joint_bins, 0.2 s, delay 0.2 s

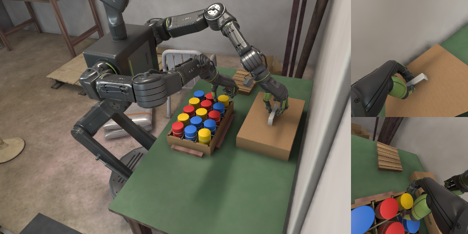R joints 107 18 -105 108 70 -51 56, 440 72 88, 1 0 -100, 70 71 1, 55, tips 15 11 124, 24 82 126, 6 82 125, -10 40 66, -22 39 60. L joints 107 11 -118 67 82 -53 62, 653 42 89, 0 0 -100, -100 4 0, 10, tips 15 -34 124, 23 -59 126, 6 -60 125, -10 -40 62, -21 -40 56. Torso joints 309. Base. Camera 750 -857 821, -39 65 -65, 89 44 -10

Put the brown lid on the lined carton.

137 150 127 138 143 129 108 147 128 128 128 128 128 128 128 128 128 128 128 128 128 128 128 135 128 133 126 135 120 120 0 128 128 128 128 128 128 128 128 128 128 128 127 128 127 127 128 128 128 128
